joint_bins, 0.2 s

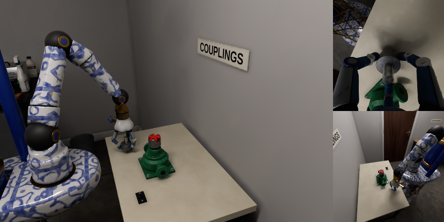R joints -63 27 -37 128 30 34 -3, 363 183 859, 0 0 -100, 99 13 0, 47, tips 0 -32 146, 27 15 146, -28 17 146. Torso joints 516. Base. Camera 268 -832 1482, 27 87 -41, 95 -31 -3

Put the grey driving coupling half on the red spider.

120 117 115 126 116 141 144 59 128 128 128 128 128 128 128 128 128 128 128 128 128
